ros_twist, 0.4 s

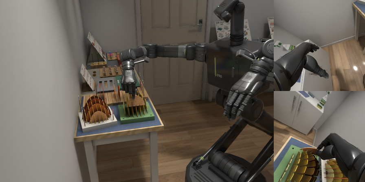R 555 -186 141, 3 10 -99, 47 88 11, 0, tips 15 39 124, 17 51 125, 6 45 63, -10 43 56, -22 41 51. L 384 301 230, 0 0 -100, -100 0 0, 96, tips 15 12 123, 21 -106 124, 4 -106 125, -13 -107 122, -28 -104 102. Base. Camera 1027 755 629, -43 -81 -40, -87 49 -5

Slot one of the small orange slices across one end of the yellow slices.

right_twist: {linear: {x: -0.001, y: 0.001, z: -0.046}, angular: {x: 0.00, y: 0.00, z: 0.00}}
right_gripper: {position: 0.000}
right_thumb: {thumb_x: 0.000, thumb_y: 0.000, thumb_z: 0.000}
right_index: {index_x: 0.000, index_y: 0.000, index_z: 0.000}
right_middle: {middle_x: 0.000, middle_y: 0.000, middle_z: 0.000}
right_ring: {ring_x: 0.000, ring_y: 0.000, ring_z: 0.000}
right_little: {little_x: 0.000, little_y: 0.000, little_z: 0.000}
left_twist: {linear: {x: 0.000, y: 0.000, z: 0.000}, angular: {x: 0.00, y: 0.00, z: 0.00}}
left_gripper: {position: 0.096}
left_thumb: {thumb_x: 0.000, thumb_y: 0.000, thumb_z: 0.000}
left_index: {index_x: 0.000, index_y: 0.000, index_z: 0.000}
left_middle: {middle_x: 0.000, middle_y: 0.000, middle_z: 0.000}
left_ring: {ring_x: 0.000, ring_y: 0.000, ring_z: 0.000}
left_little: {little_x: 0.000, little_y: 0.000, little_z: 0.000}
cmd_vel: {linear: {x: 0.000, y: 0.000}, angular: {z: 0.000}}
